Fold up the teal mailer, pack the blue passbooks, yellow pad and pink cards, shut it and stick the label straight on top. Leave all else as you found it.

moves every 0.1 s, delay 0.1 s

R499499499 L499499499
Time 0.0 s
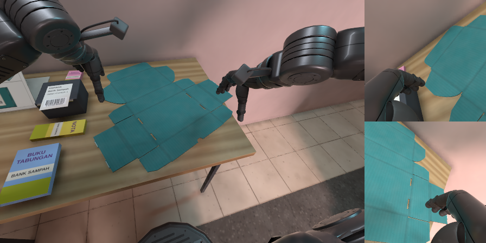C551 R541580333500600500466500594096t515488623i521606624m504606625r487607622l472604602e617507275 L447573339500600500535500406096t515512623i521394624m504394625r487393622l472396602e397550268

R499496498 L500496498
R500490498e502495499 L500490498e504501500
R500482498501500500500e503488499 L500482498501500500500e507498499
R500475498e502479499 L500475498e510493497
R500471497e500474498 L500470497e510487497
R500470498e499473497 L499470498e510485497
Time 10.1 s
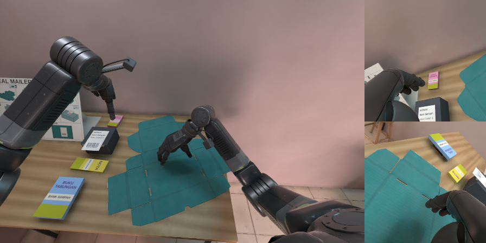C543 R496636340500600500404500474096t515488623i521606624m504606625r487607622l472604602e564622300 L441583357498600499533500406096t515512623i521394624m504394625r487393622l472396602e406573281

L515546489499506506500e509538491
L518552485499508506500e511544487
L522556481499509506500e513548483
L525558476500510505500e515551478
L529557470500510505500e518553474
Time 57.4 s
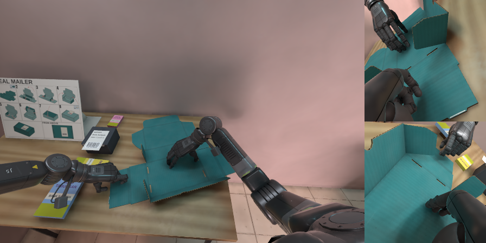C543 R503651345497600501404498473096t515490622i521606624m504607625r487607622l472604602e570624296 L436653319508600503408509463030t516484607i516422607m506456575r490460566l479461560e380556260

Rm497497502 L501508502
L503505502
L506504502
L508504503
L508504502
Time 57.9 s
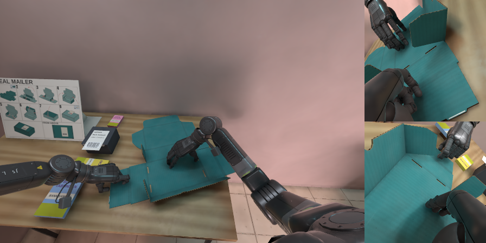C543 R503651346497600501404498473096t515490622i521606624m504607625r487607622l472604602e570624297 L437655320508600504408508463030t516484607i516422607m506456575r490460566l479461560e381558262

hold
Rm497497502 L505503501
L504501501500501497500
L504499501501501495500
L503496500502500492500t501498500
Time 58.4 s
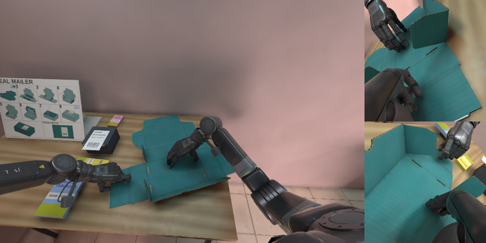C543 R503651345497600500404497473096t515490622i521606624m504606625r487607622l472604602e571624296 L438654320509600504408510463032t515486607i516422607m506456575r490460566l479461560e382558263

L503494500503500492500
L499495500500500498500t501497499
L496498499498500505500
Rm498498502 L497504499497500508500t501497498
L498509500t500499499
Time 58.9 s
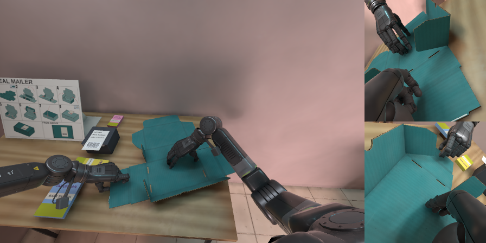C543 R503651345497600500404497473096t515490622i521606624m504606625r487607622l472604602e571624296 L437653319511599505408512463030t516484607i516422607m506456575r490460566l479461560e380559259

L501509502499500502500t500501500
L504505503499500501500
L507503503t499502501
L508503503
L507504502
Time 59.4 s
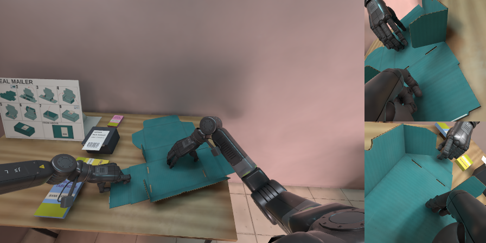C543 R503651346497600501404497474096t515491622i521606624m504606626r487607622l472604602e570624297 L438655320507600503408507463032t517486607i516422607m506456575r490460566l479461560e382557263

L506504502
L505502502501500496500t498497499
L504499502502500493500
L504496501503500491500t498496499
L505493502503501491500t499495499
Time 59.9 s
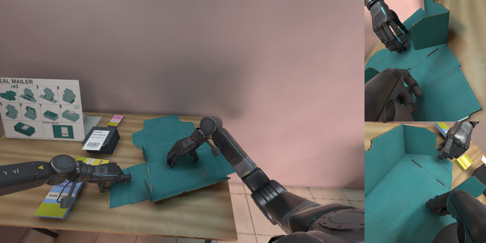C543 R503651346497600501404497474096t516490622i521606624m504606626r487607622l472604602e571624296 L438654320511599505408512462033t516487608i516422607m506456575r490460566l479461560e382559262

L506488502504501489500t499495498
Rm497499501 L507483503505500487500t499494497
L509479504505500486500
L513478504505500487500t498493497
L517478506505501488500t498492496
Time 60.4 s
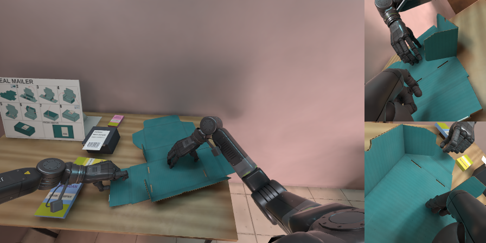C543 R504651346497600501404497474096t516490622i521606624m504605625r487607622l472604602e571624297 L440647320528595512412531464032t516486608i516422607m506456575r490460566l479461560e377565253

Rm498500501 L513483505504500489500t500499499
Rm498500501 L506488504503500492500t501503501
hold
L500499501t501503501
hold
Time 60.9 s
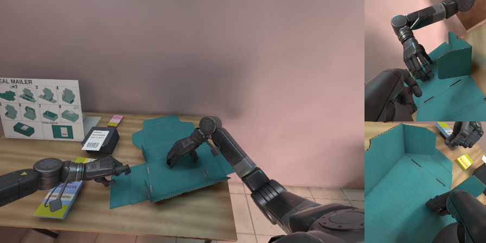C543 R503651345498600501404498474096t516492622i521606624m504606625r487607622l472604602e570624296 L444641322540590516416543466029t516484607i516422607m506456575r490460566l479461560e375570249

hold
hold
hold
hold
Rm498499501
hold
hold
Rm499500502
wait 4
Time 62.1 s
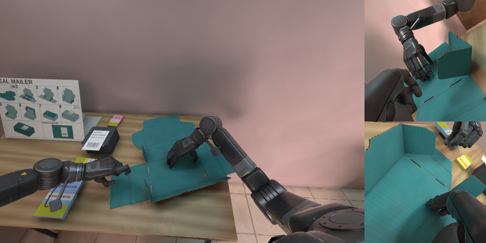C543 R503651345497600501404498474096t516492622i521606624m504606625r487607622l472604602e570624296 L444641322540590516416543466030t516485607i516422607m506456575r490460566l479461560e375570249

Rm498500501
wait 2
L489505497496500508500
L478510493493500517500
L477517493492500520500
L485522495493500518500
L495525498494500514500
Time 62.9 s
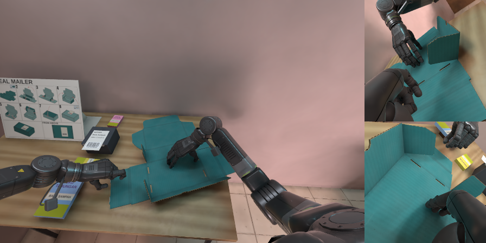C543 R503651345497600501404498474096t516492622i521606624m504606625r487607622l472604602e570624296 L437646319522597509410524464030t516485607i516422607m506456575r490460566l479461560e375562252

L500523501495500511500
L503518502497500507500
L503513502498500504500
Rt499500500 L504507502
L506504503
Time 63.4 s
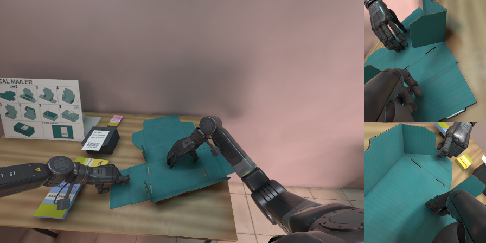C543 R503651345497600501404498474096t516492622i521606624m504606625r487607622l472604602e570624296 L437655319509600503408509462030t516485607i516422607m506456575r490460566l479461560e380559260

Rm498500501 L508504503500500500500
L509504503
hold
Rm498501501
L505502501501501496500
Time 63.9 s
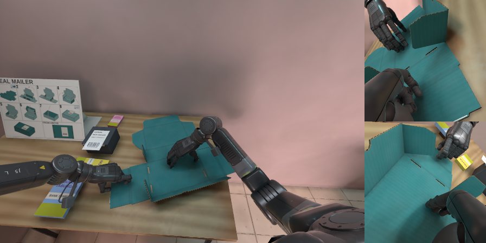C543 R503651346497600501403498474096t516491622i521606624m504606625r487607622l472604602e571624297 L438655320507600503408508462032t516486607i516422607m506456575r490460566l479461560e382558263

L504499501502500494500t500498500
L504496501502500491500
L504492501503500490500t499497499
L505487501504500488500t500496498
L506483502505500487500
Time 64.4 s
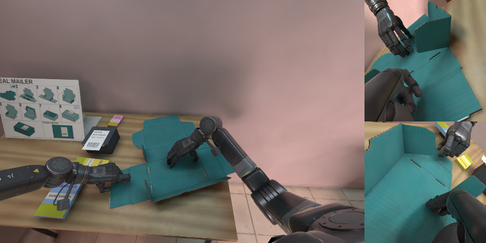C543 R504651345497600500404498474096t516491622i521606624m504606625r487607622l472604602e571624296 L439653319517598507409519463033t516487608i516422607m506456575r490460566l479461560e379562258

Rm498502501 L509479503505500487500t500495498
L513478504505501488500t499494497
L517478505505501488500
Rm498503501 L518481505504501488500
L508488504503500491500t500502501
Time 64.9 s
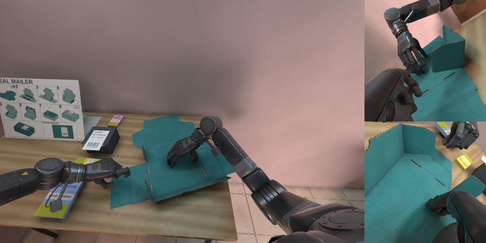C543 R503651345497600501403498474096t516492622i521606624m504606625r487607622l472604602e571624296 L444643321536592515414539466027t515481606i516422607m506456575r490460566l479461560e376568250

L502494502
Lt501503501
hold
hold
hold
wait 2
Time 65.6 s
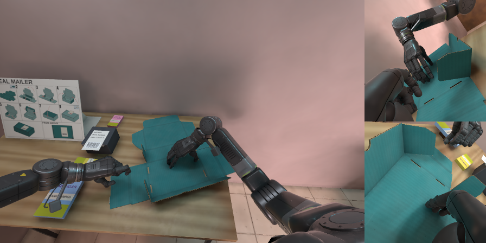C543 R503651345497600501403498474096t516492622i521606624m504606625r487607622l472604602e570624296 L445641321541590516417544466030t516484607i516422607m506456575r490460566l479461560e375570248

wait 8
Rm498502500
hold
L494503499498500505500
L483508496494499514500
L477515494492499519500
Rm498502501 L480521495492500519500
L488525497493500516500
